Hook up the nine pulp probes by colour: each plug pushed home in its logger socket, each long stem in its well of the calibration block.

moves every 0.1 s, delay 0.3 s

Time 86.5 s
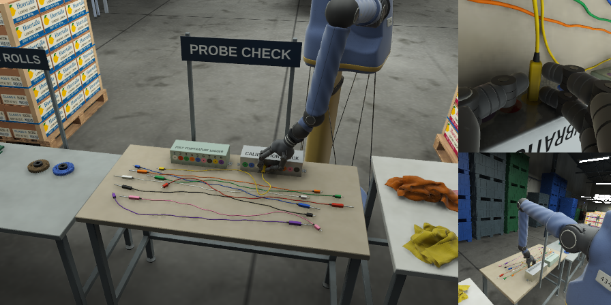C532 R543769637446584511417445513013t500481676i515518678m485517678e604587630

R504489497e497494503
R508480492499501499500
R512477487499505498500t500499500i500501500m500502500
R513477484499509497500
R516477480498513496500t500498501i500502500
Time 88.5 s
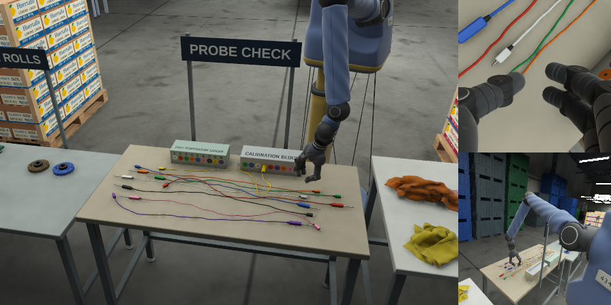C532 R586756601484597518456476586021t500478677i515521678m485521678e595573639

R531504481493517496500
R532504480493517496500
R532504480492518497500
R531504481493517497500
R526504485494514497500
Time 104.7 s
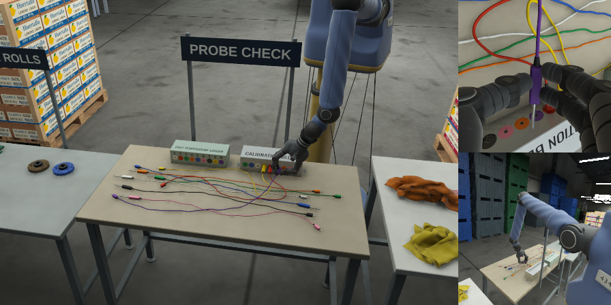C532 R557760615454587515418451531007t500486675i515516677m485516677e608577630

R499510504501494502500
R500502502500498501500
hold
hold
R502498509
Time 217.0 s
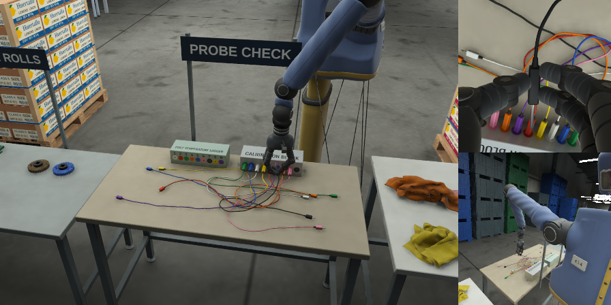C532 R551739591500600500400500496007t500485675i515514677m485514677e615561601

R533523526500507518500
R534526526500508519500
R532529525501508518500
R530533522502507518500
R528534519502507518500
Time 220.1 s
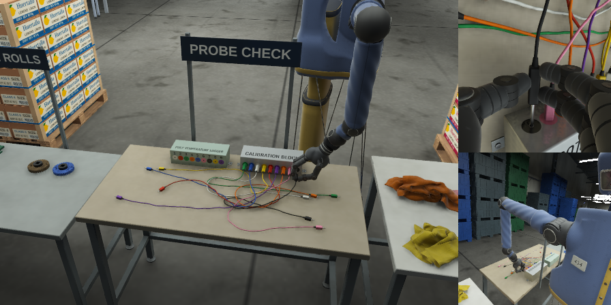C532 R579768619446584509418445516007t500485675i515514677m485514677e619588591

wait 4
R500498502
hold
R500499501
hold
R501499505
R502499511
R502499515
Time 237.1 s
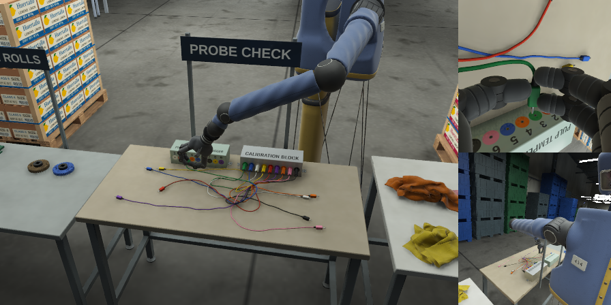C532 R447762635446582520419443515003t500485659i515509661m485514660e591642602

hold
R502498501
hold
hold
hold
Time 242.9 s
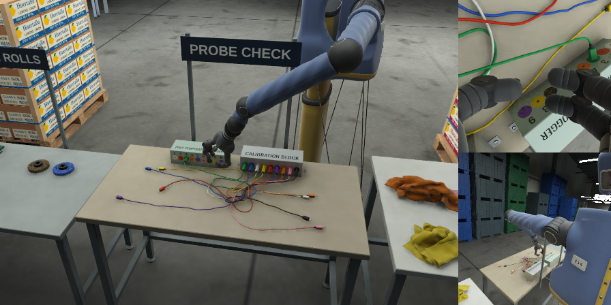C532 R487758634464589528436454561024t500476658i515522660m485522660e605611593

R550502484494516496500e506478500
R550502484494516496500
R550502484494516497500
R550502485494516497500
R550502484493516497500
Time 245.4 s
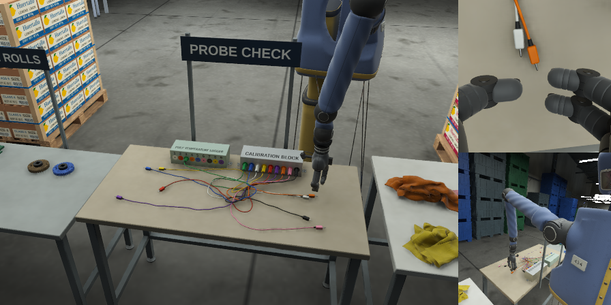C532 R596765597503600499541500591024t500476658i515522660m485522660e615569598

R498509503500490500500
R497511503500488500500
R497512503500487500500
R498512503500487500500
R498511503500490500500
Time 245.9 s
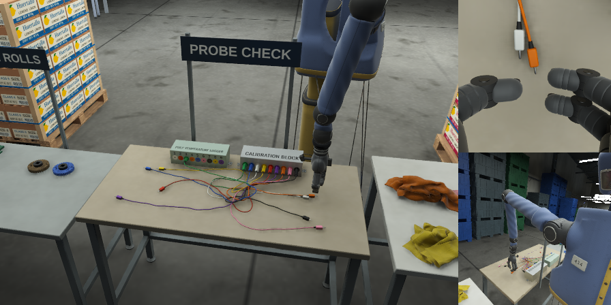C532 R596769597504600499528500596024t500476658i515522660m485522660e614573596

R499511502500494500500
R500512502500496500500
R500513501
R497511501
R492507502
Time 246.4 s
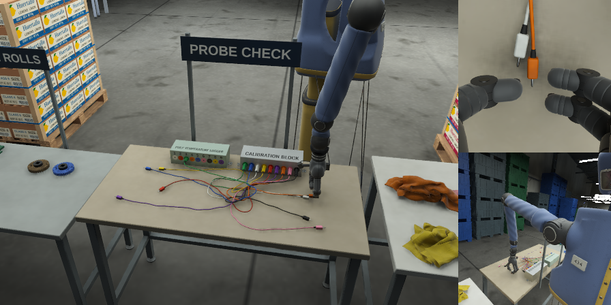C532 R595776598504600500512500599024t500476658i515522660m485522660e613581594

R487502503t500505500i500495500m500495500
R485500503
R488499503m500495500
R495499502t500503500i500495500m500495500
Ri500495500m500495500
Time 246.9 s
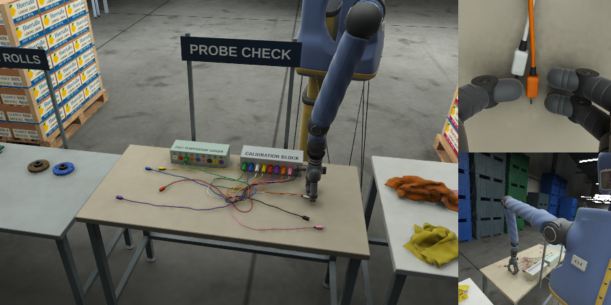C532 R590780599504600500512500599017t500479658i515519660m485519660e612585594

Rt500503500i500495500m500495500
Rt500503501i500495500m500495500
Rt500503501i500495500m500495500
Rt500498501i500495500m500501500
Rt500499500i500498500m500499499
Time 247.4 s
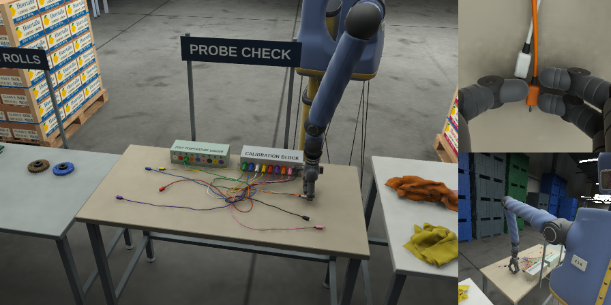C532 R589780599504600500512500599007t500483658i515513660m485513660e612586594

Rt500503498i500499499m500497498
hold
Ri500499499
R501499502
R505498503
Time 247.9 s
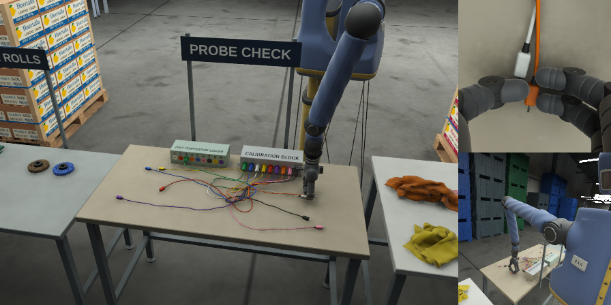C532 R589780599504600500512500599005t500483658i515510660m485512660e612586594

R510498504t500502499m500498499
R512498504t500501500i500499500m500499500
R510499504t500499500i500502500m500501500
Rt500497500i500504501m500503500
Rt500502499i500499500m500499499
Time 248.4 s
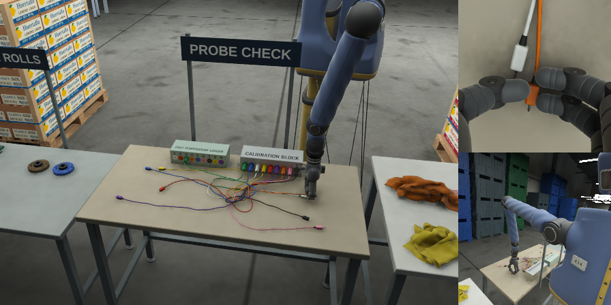C532 R592779600504600500512500599005t500484658i515509659m485512660e612585594

R500500501t500505499i500497499m500497499
R500500501i500495499m500495499
R500500501t500503499i500497499m500497499
hold
hold
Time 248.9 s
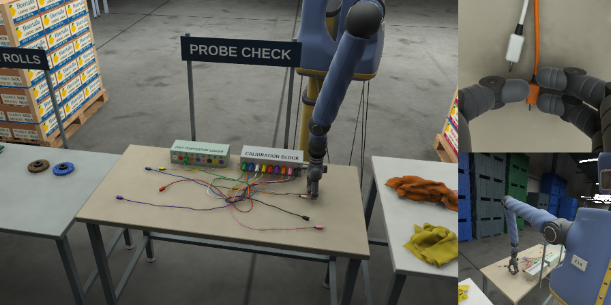C532 R594779600504600500512500599005t500484658i515510660m485513660e612585594

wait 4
Rt500502499i500498499m500498499
Rt500501500i500499500m500499500
Rt500499500i500501500m500501500
Rt500497500i500503500m500503500
Rt500496500i500505500m500504500
Rt500493501i500509500m500507500
Rt500496500i500508500
Rt500498500
hold
hold
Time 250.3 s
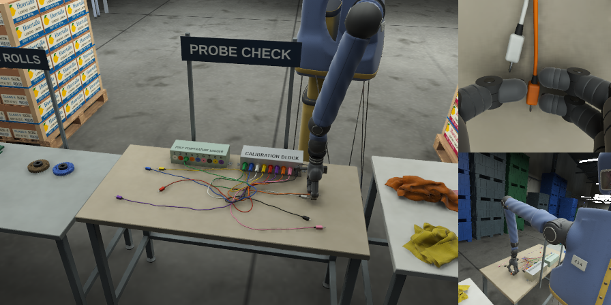C532 R594780600504600500512500599016t500479659i515516660m485518660e612585594

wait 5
R498499501
Rt500506500i500495500m500495500
R498498502
R499498502i500495500m500495500
Rt500503500i500495500m500495500
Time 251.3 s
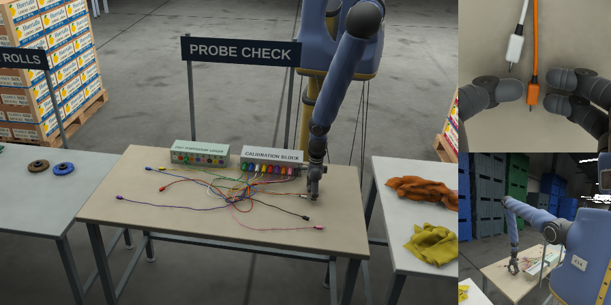C532 R593780600504600500512500599020t500478658i515520660m485520660e612585594

Rt500503500i500495500m500495500
R500499501i500495500m500495500
Rt500498500i500495500m500501500
Ri500498500
Rt500506496i500496497m500494497
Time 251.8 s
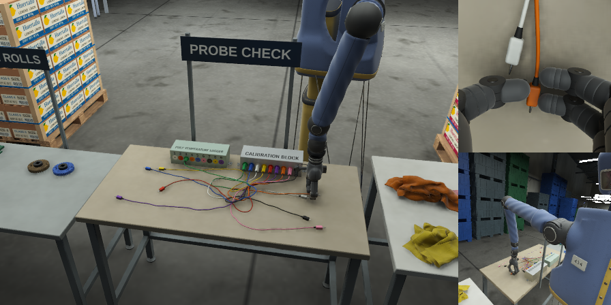C532 R593780601504600500512500599006t500484659i515513660m485514660e612585594

Rt500515492i500491494m500488494
Rt500521487i500486490m500483490
hold
Ri500484490m500482490
hold
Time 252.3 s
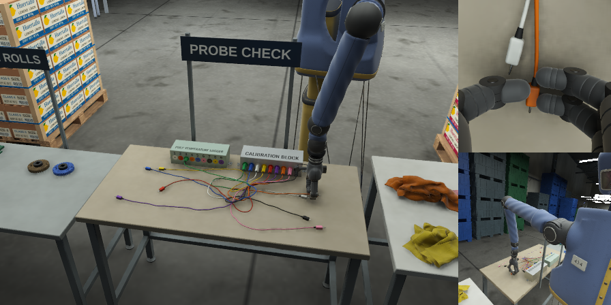C532 R593780600504600500512500599005t500484658i515510660m485513660e612585594

hold
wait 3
R499487501
R497473502500498500500
R490461503502493500500t500518489i500492496m500477487
R484456505505489500500e509468507
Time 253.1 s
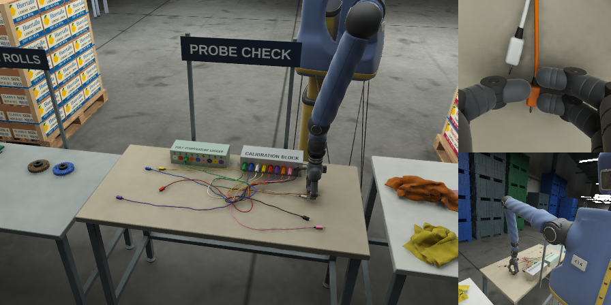C532 R593778601504600500512500599000t500487657i515502655m485515662e613583594

R475458505506488500500t500509498i500493499m500481487
R468465507506487500500t500510498i500491499m500482486
R460477507506486501500t500510497i500490498
R453487508506486502500m500482485
R449493509506486502500t500510496i500489496m500481484
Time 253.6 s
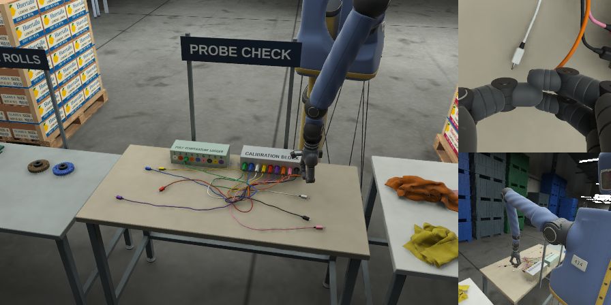C532 R582758603503600508493493599000t500497651i515502654m485509664e618567597

R448495510506486502500i500488496
R448496510506487502500
R447496510505487503500
R447496510505486503500
R447496510505486503500
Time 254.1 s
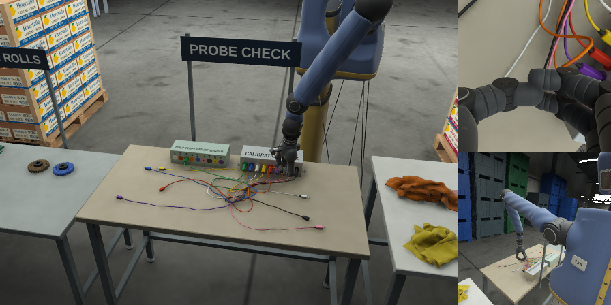C532 R555754607496598519468481593000t500497652i515503655m485509665e618574595

R448496510505486503500
R448496510505486503500
R449497511505486503500
R449499513505487504500
R450500516505487504500
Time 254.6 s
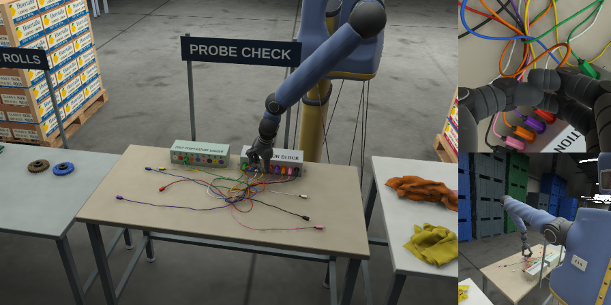C532 R525752613486596526446471579000t500497652i515502655m485509665e615587592

R451502517504486504500
R452503519503486505500
R452505522503486506500
R453506523503486506500
R453506523503486506500
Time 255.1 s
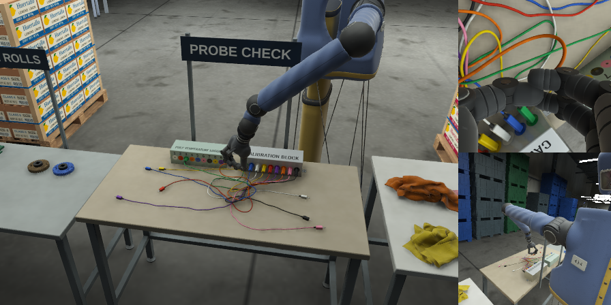C532 R497754621473592529430461560000t500497652i515502655m485509665e608604592

R454507524503486506500
R454507524503486506500
R456509524503486506500
R458513524503486506500t500511496m500481484
R464521524502486506500t500507497i500493498m500490492
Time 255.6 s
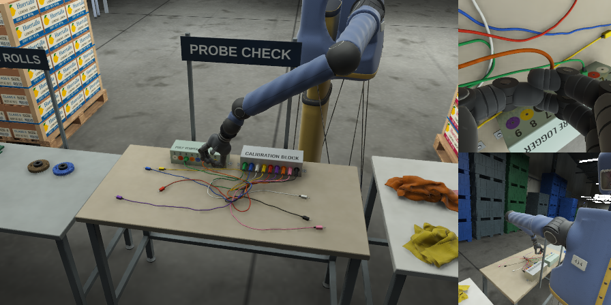C532 R471758633458587526422451538000t500497652i515502655m485509665e599622596

R471526523501486506500t500506498i500494499m500492493
R482524518501489505500t500504499i500495499m500493494
R495512509i500495499
Rt500504499i500496499m500494494
Rt500503499
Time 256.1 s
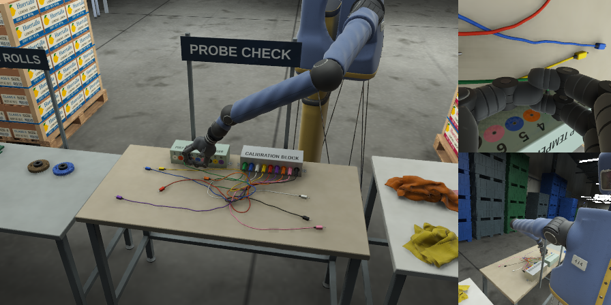C532 R452769645445582518420442516000t500497654i515503657m485504661e589640603

R501498501500500500500t500502500i500497500m500495495
Rt500500501i500499501m500497496
Rt500498501i500500501m500498496
Rt500497502i500502502m500500498
Rt500496502i500503502m500501498
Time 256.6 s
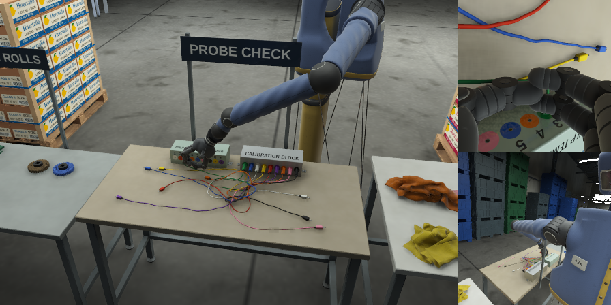C532 R452770645444581517420442515000t500496655i515503657m485504661e589640603

Rt500495502i500505502m500502499
hold
Ri500503501
Rt500501500i500499500m500498500
Rt500509495i500492496m500492496
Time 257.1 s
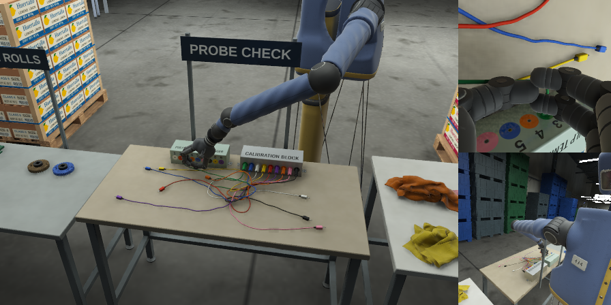C532 R452770645444581517420442515000t500491657i515507659m485506659e589640603

Rt500515491i500487493m500488493
R506491496t500509494i500493495m500493495
R512481488500499500500t500495500i500506500m500506500
R515479486501495498500t500483503i500517502m500516502
R514485490502490495500t500480504i500518503m500519503
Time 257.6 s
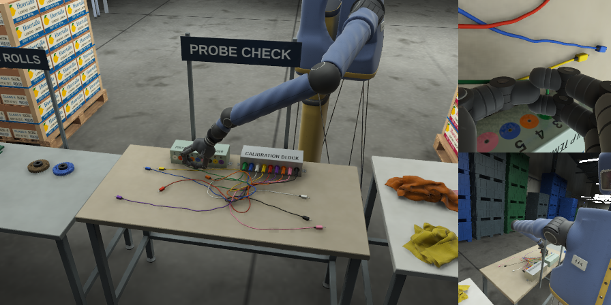C532 R453769645444581517420442515000t500494655i515504657m485503658e590639602

R510493496503487493500t500485503i500515503m500515502
R507497498504484492500
R507499499504483491500
R508499499503483491500i500501500
R509499499503483491500t500501500
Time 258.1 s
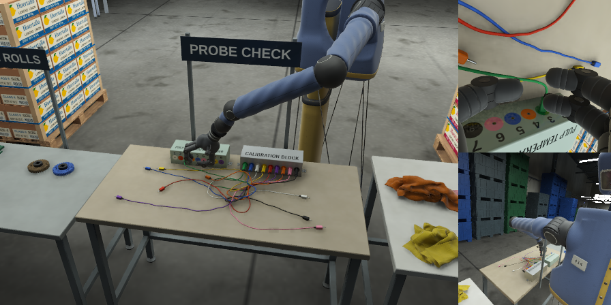C532 R459764640449586510414449496024t500475658i515522660m485522660e592633600

R508499499504483491500
R508499499504483491500i500499500
R508500499503483491500
R507499499503483491500
R508499499503483491500
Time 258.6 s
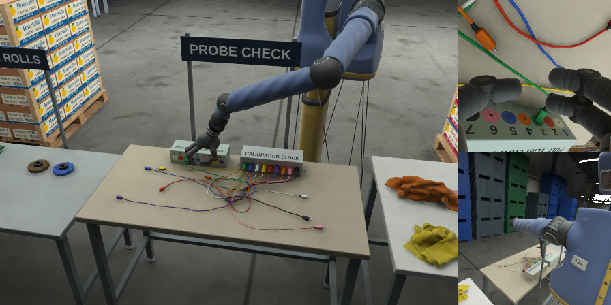C532 R463764638462592502413465465025t500476658i515523660m485523660e589636602

R508499498503483491500
R507499499504483491500
R508500499504483491500
R508500498503484491500
R508499499503484491500
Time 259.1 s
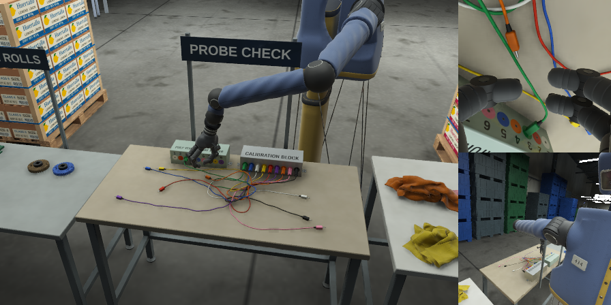C532 R467765637477597499425482436024t500476658i515522660m485523660e583641607

R508500498503483491500
R507499498503485492500
R506499500502489493500
R504499499501493496500e490503508
hold
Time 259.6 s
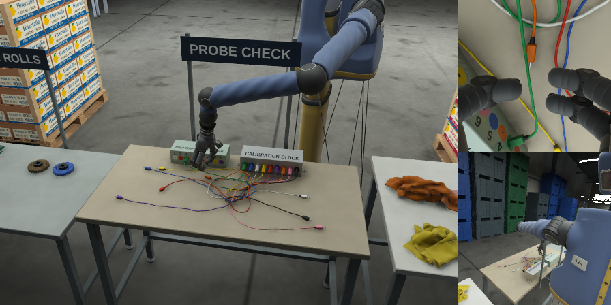C532 R471766636493600501446497416024t500476658i515522660m485523660e577645612

hold
hold
R503503494500504500500
R504508487500508500500
R505511483500509500500
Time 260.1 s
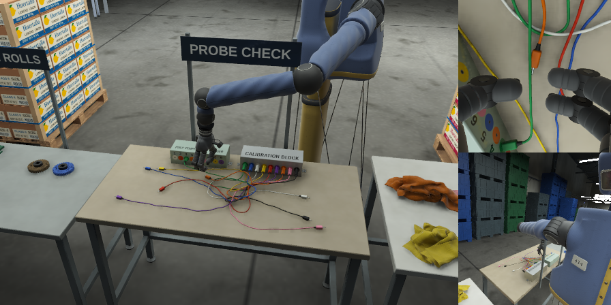C532 R472766635497600501451500413024t500476658i515522660m485523660e576645613

R505512484500509500500
R504513490500507500500
R504514497
R506511503
R508508507499501501500
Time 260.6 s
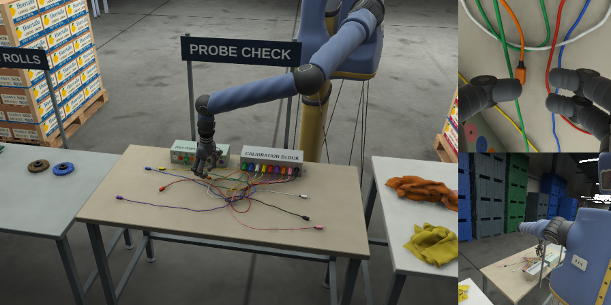C532 R473772628498600503439501421024t500476658i515522660m485523660e576646613

R509505509
R508505510500500500500t500504500i500496500m500496500
R506506507i500495500m500495500
R503508504t500504500i500495500m500495500
Rt500503501i500495500m500495500
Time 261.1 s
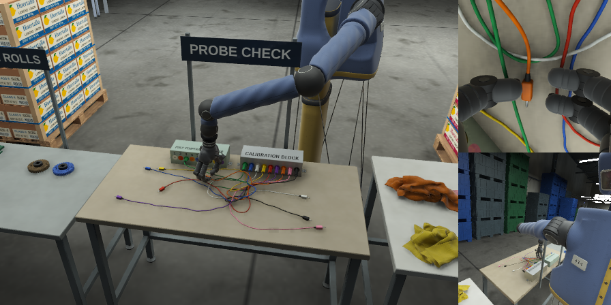C532 R476778631497600502438500422023t500476658i515522660m485523660e577648612

R502500501t500503501i500495500m500495500
R502498500i500495500m500495500
Rt500503500i500495500m500495500
Rt500504500i500495500m500495500
Rt500499500i500495500m500500499
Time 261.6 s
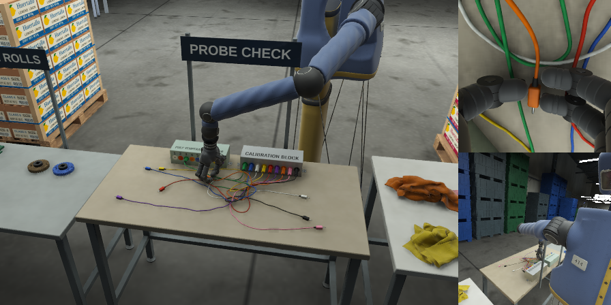C532 R477781632498600502438500422010t500482659i515514660m485515660e577649613

Ri500494499m500500499
Ri500494499
Ri500494499
Ri500494499
Rt500505498i500497498m500497499
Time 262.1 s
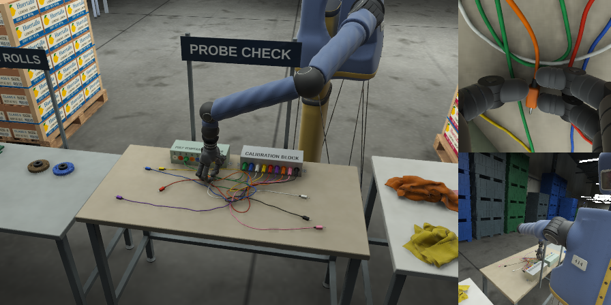C532 R477780632498600502438500422007t500482659i515509661m485514660e577649613

R499493499
R496485497500500501500
R493480497500500502500
R492482499500499504500
R490485501501499506500
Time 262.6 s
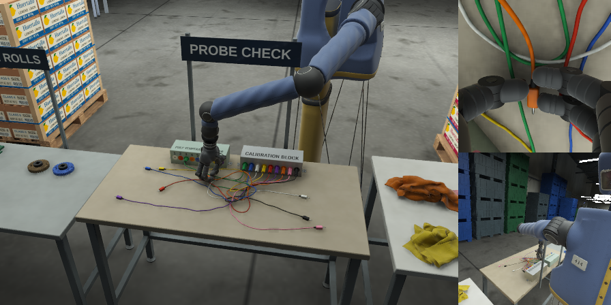C532 R476778631497600502438500422005t500483659i515507661m485514660e577648613

R490486502501499507500
R490487502501498508500
R491488503501498508500
R491488502501499508500
R490488502501499508500
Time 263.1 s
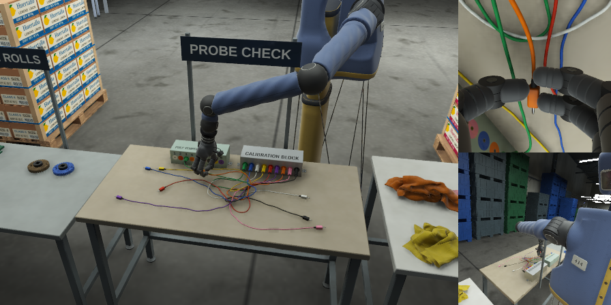C532 R470770631487599503440494420005t500483659i515507661m485514660e580643609

R490488502502499508500
R490488502502499508500
R490488502501498508500
R490488503501498509500
R490488502501499509500
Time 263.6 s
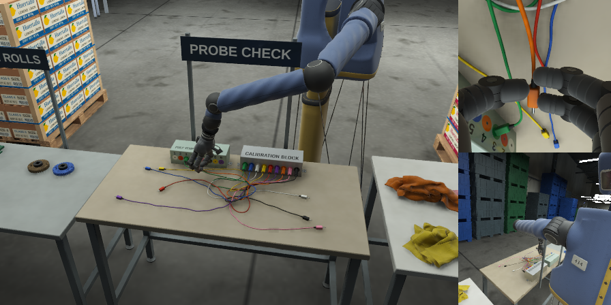C532 R463765632473596505443488419005t500483659i515507661m485514660e585639605

R490488503501499508500
R490489503501499508500
R491489503501499508500
R494491501501499506500
R498495501
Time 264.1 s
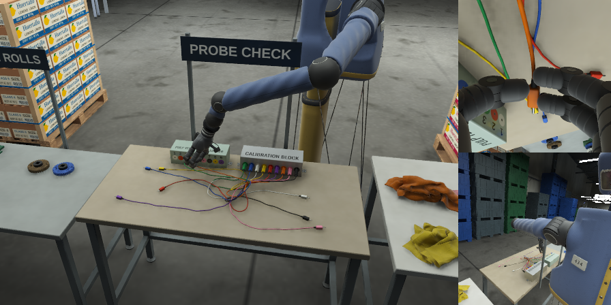C532 R457760633459591505448481417005t500483659i515507661m485514660e589635602

hold
R501498501500500501500
R501498501
R501498501
R500498502500500500500
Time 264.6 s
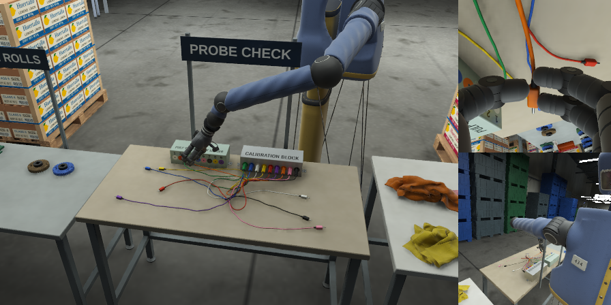C532 R455758633454589506450479416005t500483659i515507661m485514660e590634601

R497498503500500499500
R494498504499500498500
R494499505499499498500
R494499504499499498500
R494498505498499498500
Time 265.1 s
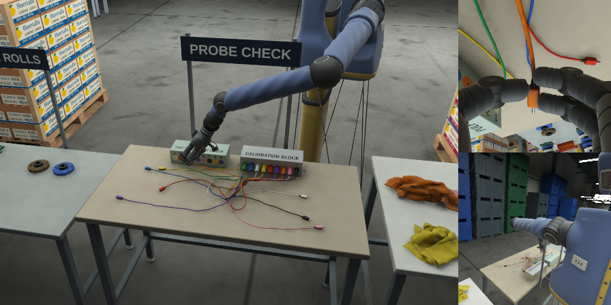C532 R453758634455589505449479416005t500483659i515507661m485514660e588635603

R494498505
R493498504499499498500
R493498504499500498500
R493499505498500498500
R495499504
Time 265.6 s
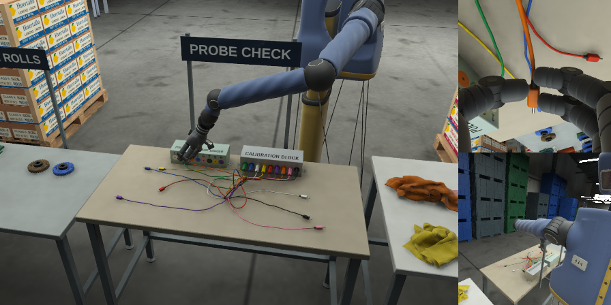C532 R449758636458591503450480416005t500483659i515507661m485514660e584639606

R498498504
hold
hold
hold
R501498500500500499500
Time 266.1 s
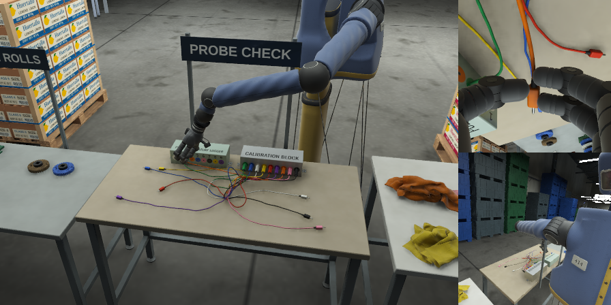C532 R446758638460592501449479416005t500483659i515507661m485514660e581642609

hold
R498498502
R495499503500500501500
R494499504
R493498505500500501500
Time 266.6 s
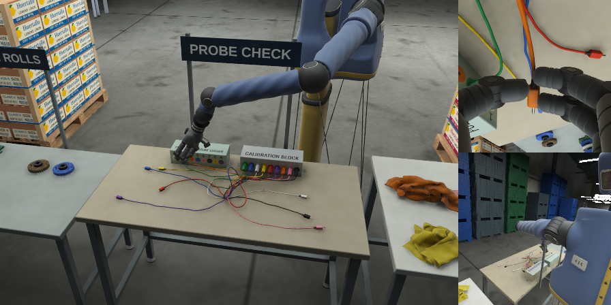C532 R446758638461592501449480416005t500483659i515507661m485514660e580642609

R493498506501500502500
R493499505
R493499504
R493498504500500501500
R496498503e496509505
